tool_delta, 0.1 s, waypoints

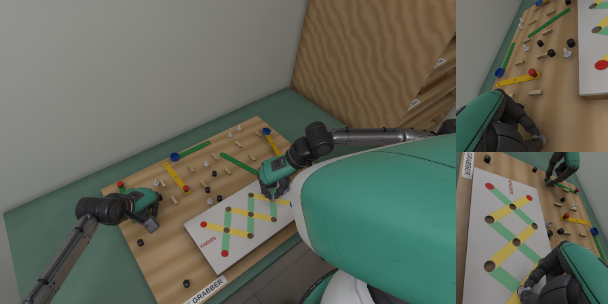R 138 650 447, 13 99 0, -99 13 0, 0, tips 16 38 124, 17 54 125, 6 45 63, -10 43 56, -22 41 51. L -193 671 382, 0 100 0, -34 0 -94, 0, tips 15 -39 124, 16 -55 125, 7 -45 62, -10 -43 55, -22 -42 51. Base. Camera 1502, 1 73 68, 100 -2 0

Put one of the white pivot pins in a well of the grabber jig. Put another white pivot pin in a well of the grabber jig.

R500500502495500500501t501511496i501491497m500500500r500500500l501499500 L500500500500500499500t501488496i502511496m500500500r500500500l501501501 B500500500
